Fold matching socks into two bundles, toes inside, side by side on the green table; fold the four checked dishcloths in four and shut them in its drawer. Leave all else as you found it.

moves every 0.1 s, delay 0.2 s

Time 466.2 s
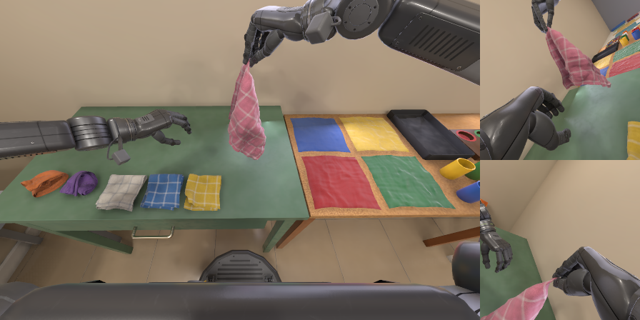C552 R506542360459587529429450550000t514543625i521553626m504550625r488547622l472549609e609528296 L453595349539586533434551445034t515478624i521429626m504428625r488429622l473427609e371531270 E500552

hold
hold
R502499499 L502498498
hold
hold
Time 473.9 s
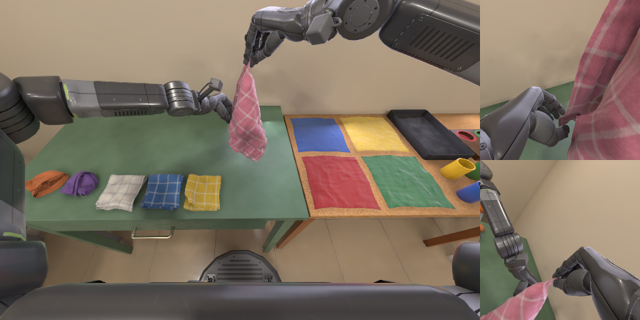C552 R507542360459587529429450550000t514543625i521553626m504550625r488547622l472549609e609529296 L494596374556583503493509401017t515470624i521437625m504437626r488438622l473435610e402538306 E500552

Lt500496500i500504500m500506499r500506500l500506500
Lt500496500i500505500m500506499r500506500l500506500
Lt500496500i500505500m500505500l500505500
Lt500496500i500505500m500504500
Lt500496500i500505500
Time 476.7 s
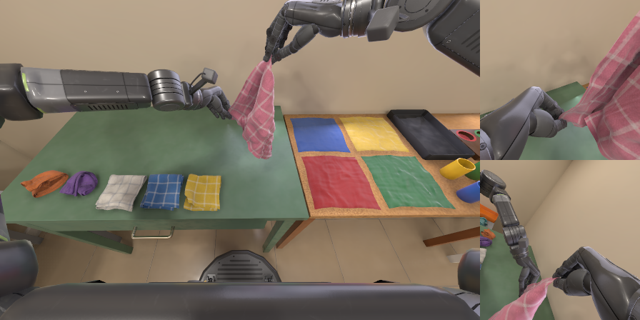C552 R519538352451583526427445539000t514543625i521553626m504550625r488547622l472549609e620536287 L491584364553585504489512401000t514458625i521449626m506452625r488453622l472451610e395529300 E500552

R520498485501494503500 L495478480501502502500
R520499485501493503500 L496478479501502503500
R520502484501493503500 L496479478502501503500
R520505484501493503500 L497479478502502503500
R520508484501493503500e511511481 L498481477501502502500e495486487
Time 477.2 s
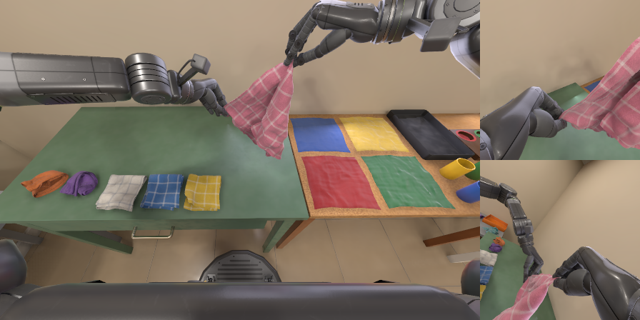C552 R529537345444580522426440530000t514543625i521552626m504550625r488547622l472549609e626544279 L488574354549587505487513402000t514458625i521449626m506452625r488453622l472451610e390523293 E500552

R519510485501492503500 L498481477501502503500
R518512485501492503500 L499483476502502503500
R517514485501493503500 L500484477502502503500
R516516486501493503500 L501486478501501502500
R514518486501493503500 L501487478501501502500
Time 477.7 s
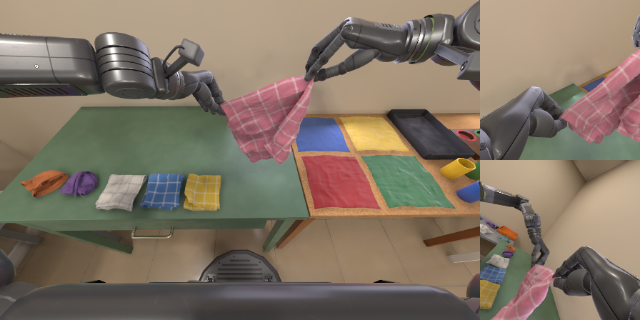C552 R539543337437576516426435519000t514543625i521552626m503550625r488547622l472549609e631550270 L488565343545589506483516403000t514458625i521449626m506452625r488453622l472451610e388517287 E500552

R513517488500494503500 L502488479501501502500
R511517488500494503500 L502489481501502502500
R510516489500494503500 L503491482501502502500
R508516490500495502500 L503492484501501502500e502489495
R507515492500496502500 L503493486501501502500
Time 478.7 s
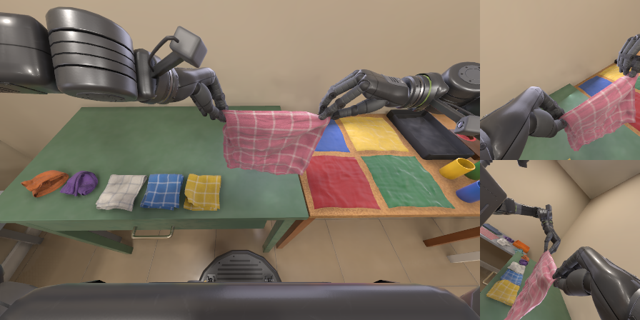C552 R548557328429570506430429507000t514543625i521553626m503550625r488547622l472549609e634555260 L490557328540591508479517404000t514458625i521449626m506452625r488453622l472451610e388510283 E500552

L498500500501500500500
hold
hold
L499499500
hold
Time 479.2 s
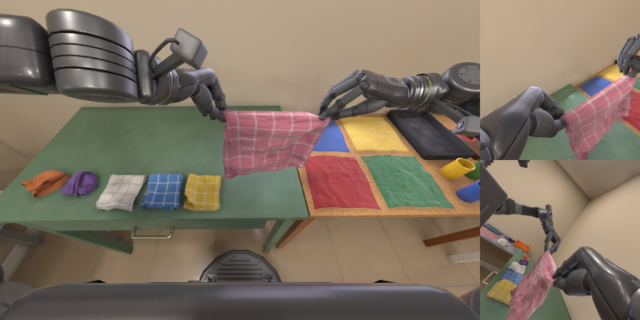C552 R548558328429570506430429507000t514543625i521553626m503550625r488547622l472549609e634555260 L490557328540591509479518404000t514458625i521449626m506452625r488453622l472451610e388510283 E500552

hold
hold
hold
hold
hold
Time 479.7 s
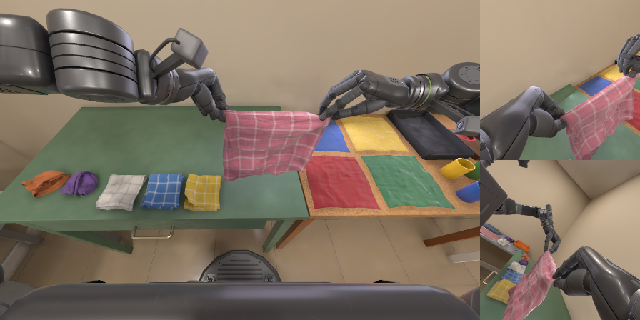C552 R548558328429570506430429507000t514543625i521553626m503550625r488547622l472549609e634555260 L490557328540591509479518404000t514458625i521449626m506452625r488453622l472451610e388510283 E500552

hold
hold
hold
hold
hold
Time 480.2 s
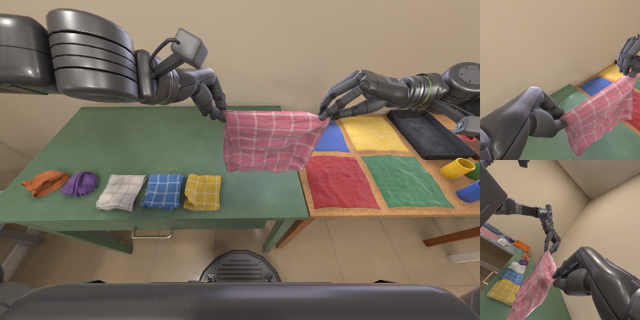C552 R548558328429570506430429507000t514543625i521553626m503550625r488547622l472549609e634555260 L490557328540591509479518404000t514458625i521449626m506452625r488453622l472451610e388510283 E500552

hold
hold
hold
hold
hold
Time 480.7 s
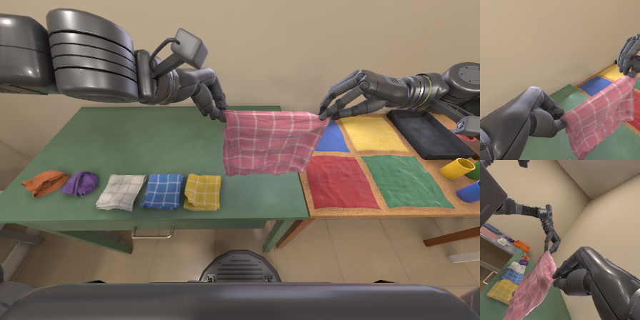C552 R548558328429570506430429507000t514543625i521553626m503550625r488547622l472549609e634555260 L490557328540591509479518404000t514458625i521449626m506452625r488453622l472451610e388510283 E500552

hold
hold
hold
hold
hold
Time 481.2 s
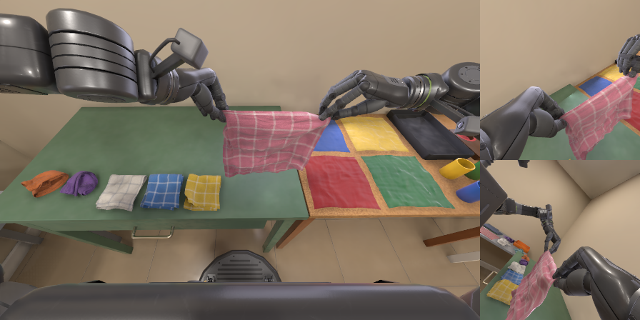C552 R548558328429570506430429507000t514543625i521553626m503550625r488547622l472549609e634555260 L490557328540591509479518404000t514458625i521449626m506452625r488453622l472451610e388510283 E500552

hold
hold
hold
hold
hold
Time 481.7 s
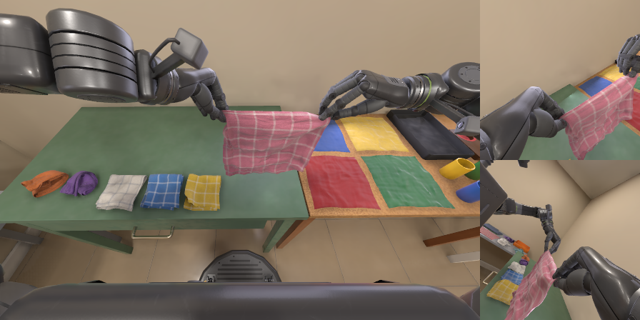C552 R548558328429570506430429507000t514543625i521553626m503550625r488547622l472549609e634555260 L490557328540591509479518404000t514458625i521449626m506452625r488453622l472451610e388510283 E500552

hold
hold
hold
hold
R498504496 L497504496
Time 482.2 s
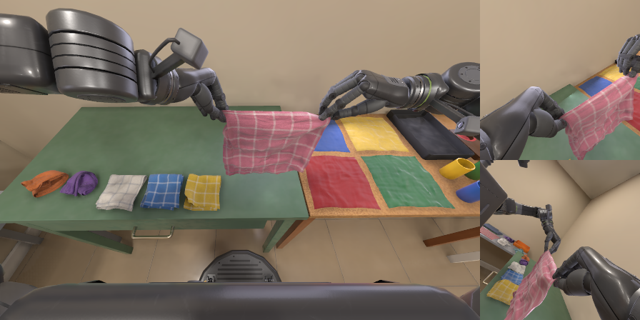C552 R548558328429570506430429507000t514543625i521553626m503550625r488547622l472549609e634555260 L490557328540591509479518404000t514458625i521449626m506452625r488453622l472451610e388510283 E500552

R496508493 L495509492
R494511492 L494512491
R494512493500500499500 L494512493499501500500
R495513495 L495513495
R496513498 L495513498499500500500
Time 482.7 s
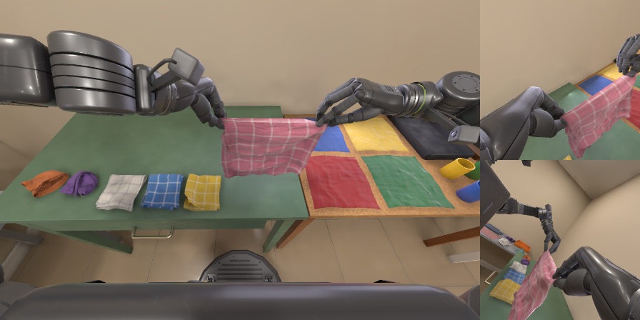C552 R546562325429570506430429507000t514543625i521553626m503550625r488547622l472549609e635555258 L489562325540591508479518404000t514458625i521449626m506452625r488453622l472451610e386512283 E500552

R498514502500501499500 L497514502499500500500
R499514506500502498500 L498514507498500501500e502504505
R499514511500503498500 L499514512497500501500e505502507
R500514514500503498500 L499514515497500501500
R500514516500503498500 L500514517497500501500
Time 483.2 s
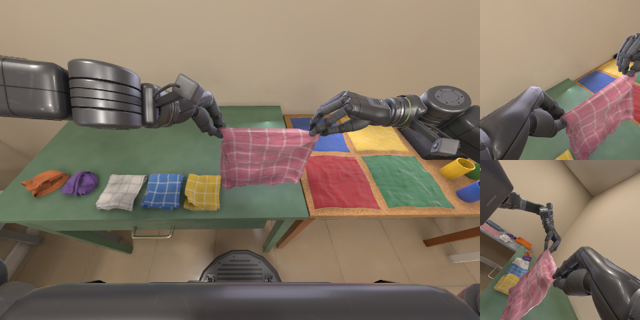C552 R545569327431572508429431509000t514543625i521553626m503550625r488547622l472549609e635557259 L488569327539592505479515403000t514458625i521449626m506452625r488453622l472451610e387515285 E500552

R500514516500503498500 L500515517497500502500
R500514516500504498500 L499514517497500502500
R499514516500503498500 L499514516
R499514516500503498500 L499514516498500501500
R499513516500502498500 L499514517498499501500
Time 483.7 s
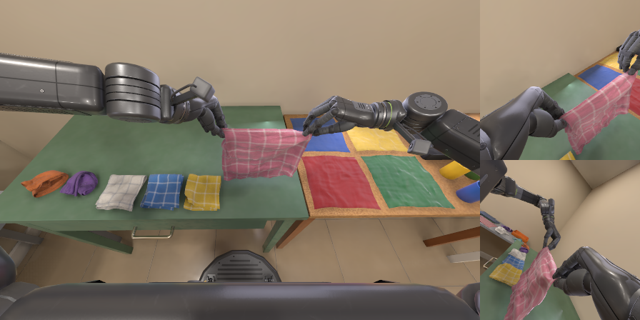C552 R545578336434574512427433513000t514543625i521553626m503550625r488547622l472549609e633560263 L488578336537593500478509403000t514458625i521449626m506452625r488453622l472451610e390518290 E500552

R500513517500503498500e494513510 L499514518498499501500
R500514518 L500514518498500501500
R500514518499503498500 L499514519498500501500e508503509
R499513518 L499514519498500501500e508503509
R499513518500503498500e492513511 L499513519498500500500e509505509
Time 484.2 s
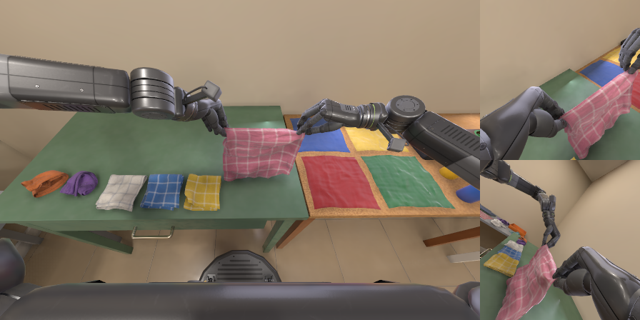C552 R546585344436576514426435516000t514543625i521553626m503550625r488547622l472549609e630566269 L488585345535594497479505402000t514458625i521449626m506452626r488453622l472451610e393521295 E500552

R499514517 L499514518498500500500
R500514517500503498500 L499514518498500501500
R500514518500503498500 L499514518498500501500
R499515518500503498500 L499515518498500501500
R499515517500503498500 L499516518498500501500
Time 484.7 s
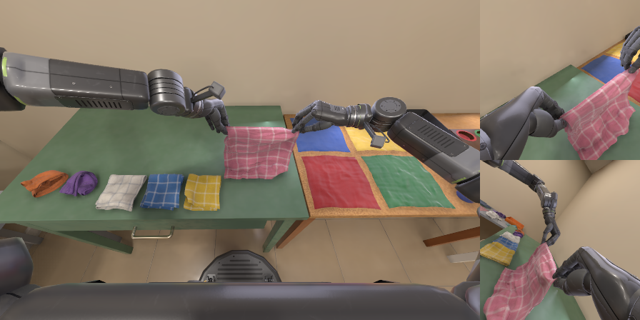C552 R546592354439578516425437520000t514543625i521553626m503550625r488547622l472549609e625571275 L488592354533594493478500402000t514458625i521449626m506452626r488453622l472451610e398524300 E500552

R499516517500503498500 L499516518497500502500
R499515517500503498500 L499515518
R500516516500504498500 L499515517498500501500e514505510
R500515516500504498500 L499515517497500501500e513508510
R499515516499503498500 L500516517497500501500e513510510
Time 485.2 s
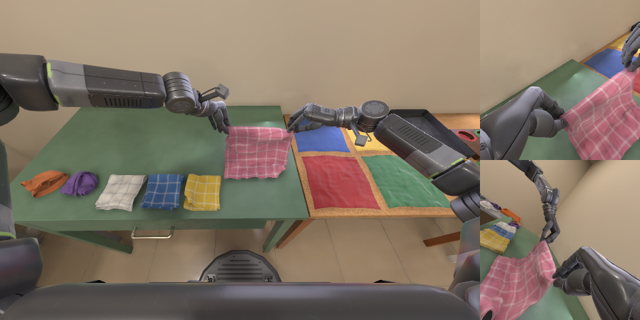C552 R546601363442580519424439524000t514543625i521553626m503550625r488547622l472549609e621575280 L488601364531594488478495403000t514458625i521449626m506452626r488453622l472451610e404528305 E500552

R499515517499503498500 L499516517497499501500
R499515517499503498500 L499516517498500502500
R499515516500504498500 L499514517498500502500
R499515515500504498500 L499515516497500501500
R499515515500503498500 L499515516497500501500
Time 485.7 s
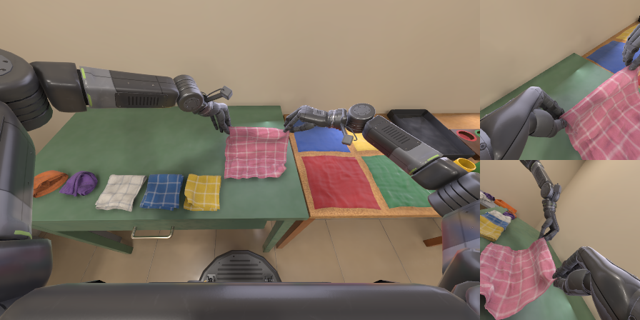C552 R546610372446581520424442530000t514543625i521553626m503550625r488547622l472549609e615578285 L488610373528594483478489403000t514458625i521449626m506452626r488453622l472451610e411534310 E500552

R500514515500503498500e489501512 L499515516497500501500
R500513515499503497500e489500511 L500514516498500501500
R499513515499504498500e488502510 L499513515498500501500
R499513514500504498500 L499513514498500502500
R499512513500503498500 L499513514498500502500
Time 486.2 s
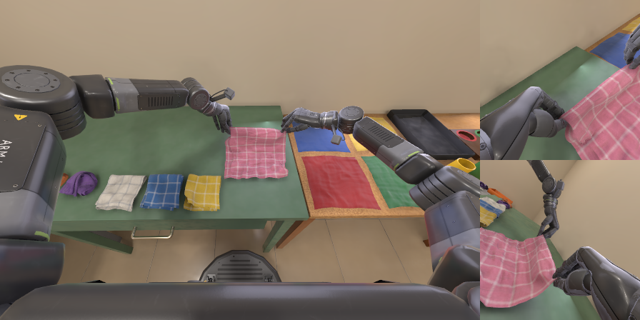C552 R545619381450584522424445535000t514543625i521553626m503550625r488547622l472549609e609580291 L488618382526594478478483404000t514458625i521449626m506452626r488453622l472451610e417543314 E500552

R499512513499503498500 L499513513497500501500
R500511513499503498500 L499512513497499501500
R499511513500503498500 L499511514498499501500
R499509513500503498500 L500510514498500501500
R499508513500503498500 L499509513
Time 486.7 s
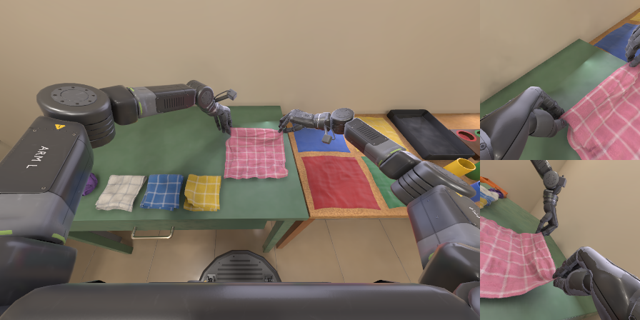C552 R546625388453585524424448539000t514543625i521553626m503550625r488547622l472549609e603582296 L488625388524593474479478405000t514458625i521448626m506452626r488453622l472451610e426552317 E500552

R500507512500503499500 L499508512499500501500
R500507511500502499500 L499507512499500501500
R500506511499502498500 L499506513498500501500
R499505510499502498500 L499505511498500501500
R499503506 L499503505
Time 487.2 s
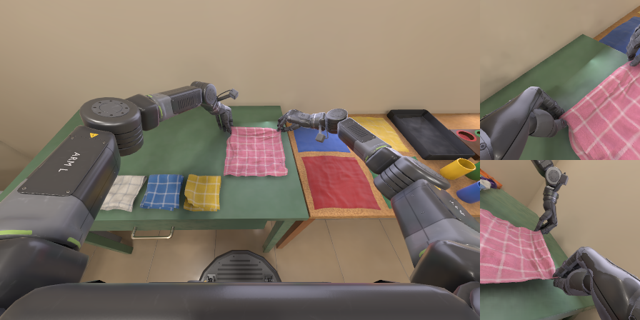C552 R546629395456586525425450543000t514543625i521553626m503550625r488547622l472549609e595583301 L488629395522593470479475405000t514458624i521448626m506452626r488453622l472451610e438560318 E500552

hold
hold
hold
hold
hold
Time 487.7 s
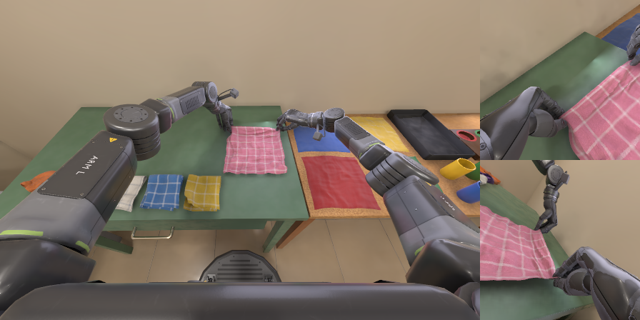C552 R546631396457587525425450544000t514543625i521553626m503550625r488547622l472549609e592583302 L488630397522593470479474406000t514458624i521448626m506452626r488453622l472451610e443562318 E500552

R500500500t504530485i498480491 L499501499501500500500t504471485
R500500501t503520491i499487495m501498498r500504500l499504501 L498502500502500500500t503480491i499512495m499503497r500496500l500496500
R501500502501501500500t502501497i499501498m501507499r499512500l500508501 L497502501503500499500t501499497i500498498m499492500r499488500l499489500
R502499501t500487500i499510500m500510500r500515500l500513500 L496501502504499499500t501511500i499489500m498484501r500485500l499482501
R504498500t501485500i499512500m500512501l501514500 L494499503504500500500t500514500i499486500m499486500l500487500
R505497498500500499500t501486501i500510499m500509501r500507500l500509499 L493497503504500500500t500514502i499489500m499490500r500493500l501494499
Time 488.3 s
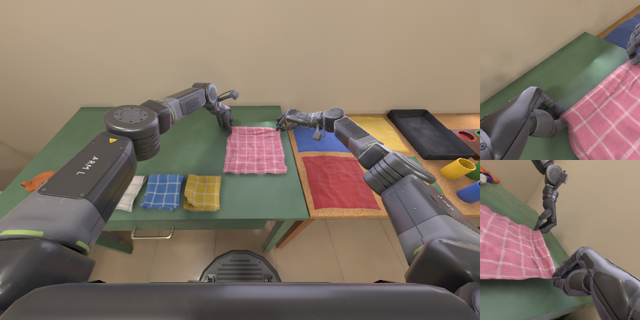C552 R546631397457587526425450544000t514542624i521555626m504555624r487555622l472555610e591583302 L488632398522593472479477405000t515458623i522446626m505447625r487445622l471444610e441562318 E500552

R507497498499501499500t500495500i500504499m500504500l500505500 L492496502504500500500t500506501i500496500m500497500l501498499
R508496497499502499500i500500499 L492497501504500500500t500501500
R507495497499502499500i500499500 L491496500504500501500i500501500
R506495496499502498500 L492496500504500501500i500501500
R506495496499502498500 L492495500504499501500
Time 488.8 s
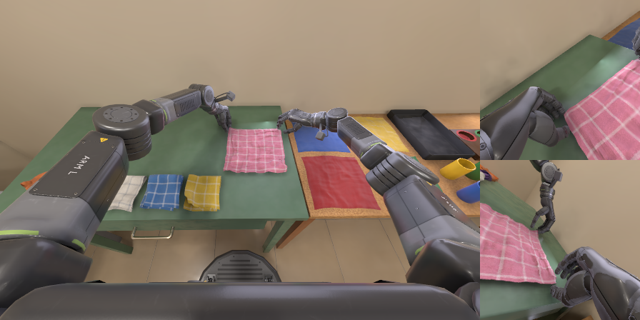C552 R550630397459587526426451546021t515529624i521565625m504564625r487565622l472567610e594582301 L485631400522595479480483404021t515471624i521435626m504435626r487435622l472433609e436561317 E500552

R506494496499503498500 L493494499504499501500e490491500
R505493496 L494493499503499501500e493490500
R505493497500502499500 L494494498503499501500
R504493497499502498500 L495494499503499501500
R503494497499503498500e508492498 L495495499502499501500
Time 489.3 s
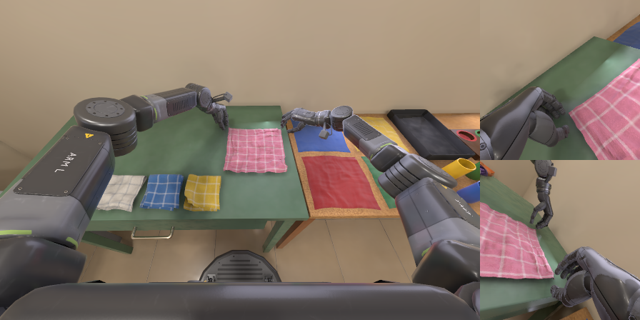C552 R553628396462589526426454549020t515529624i521564625m504564625r487565622l472567610e599581299 L481629401520597485481489402020t515471624i521435626m504435626r487435622l472433609e431556317 E500552

R501495497 L497496499
hold
hold
hold
hold
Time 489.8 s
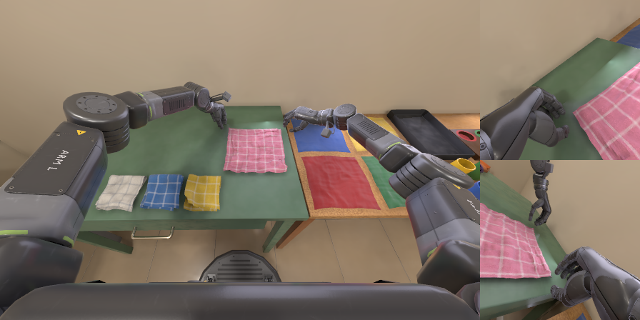C552 R555627395464590526427456552020t515529624i521564625m504564625r487565622l472567610e602579298 L480628401519597488482491402020t515471624i521435626m504435626r487435622l472433609e429555317 E500552

hold
hold
R497498499
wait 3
R498492497499503498500t500497500i500503500m500503500r500503500l500503500 L501492495502499501500t500502501i500498500m500498500r500497500l500498500
R497486494497506496500t500493500i500507500m500507500r500507500l500507500 L502486492503499502500t500507501i500493500m500493500r500493500l500493500
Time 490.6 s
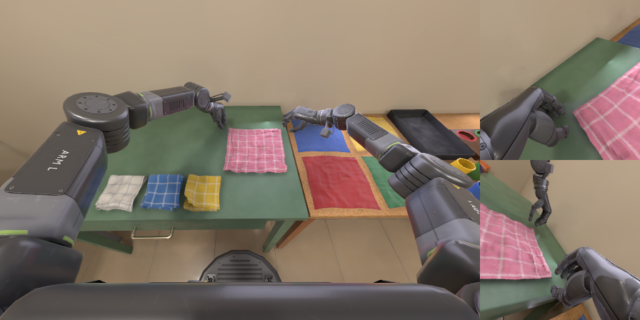C552 R554627395464590526427456552020t515529624i521564625m504564625r487565622l472567610e602579298 L480628401519597488482491402020t515471624i521435626m504435626r487435622l472433609e429555317 E500552

R497481492496509495500t500494500 L502482488504499502500t500506500
R497481491496510495500 L503482486504499502500
R496481490496511495500 L503482486504499503500
R495482490495512495500 L504483485504500503500
R494485489494513495500e506479501 L504486484504499503500e493485497
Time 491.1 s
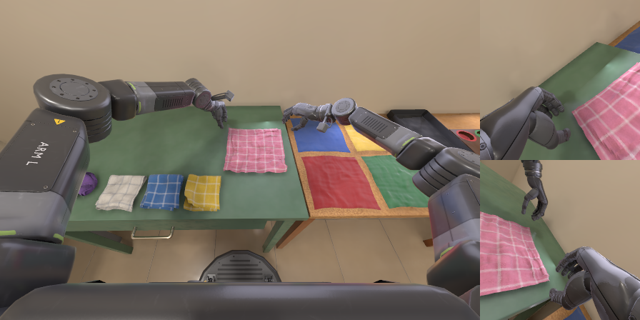C552 R554619392476594524432465565033t515523624i521571625m504571625r487571622l472574610e610568295 L481620397515599494485497401034t515477624i521429626m504428626r487429622l472426609e424544316 E500552

R494488488494513495500e504458503 L504489483503499503500
R493493486494514496500e500451506 L504493483502499503500
R495495485493515496500 L504497482501499504500
R493498483493515497500 L505498481500499504500
R492500484493515497500 L506499481500499503500
